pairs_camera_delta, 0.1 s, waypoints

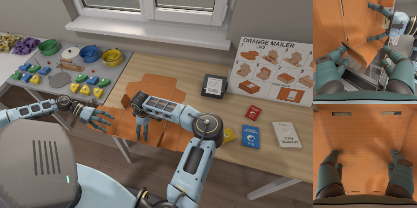R -52 117 914, 7 58 81, -29 79 -54, 112, tips 19 -66 131, 19 67 131, -19 67 131, -19 -66 132. L -236 97 869, 86 46 21, 42 -41 -81, 80, tips 19 48 131, 19 -49 131, -19 -48 131, -19 48 131. Base. Camera 821, -7 -58 -81

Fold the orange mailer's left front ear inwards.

R: position x=+0 y=+3 z=+3 rotation rx=-0.1 ry=+0.0 rz=+0.0 thumb thumb_x=+0 thumb_y=+1 thumb_z=+0 index index_x=+0 index_y=-2 index_z=+1 middle middle_x=+0 middle_y=-2 middle_z=+1 ring ring_x=+0 ring_y=+0 ring_z=-1 | L: position x=+49 y=-10 z=+2 rotation rx=+4.2 ry=+0.5 rz=-1.3 grip=-1 thumb thumb_x=+0 thumb_y=+0 thumb_z=+0 index index_x=+0 index_y=+1 index_z=-1 middle middle_x=+0 middle_y=+0 middle_z=+0 ring ring_x=+0 ring_y=+1 ring_z=+0 | base forward=+0 left=+0 turn_left=+0.0
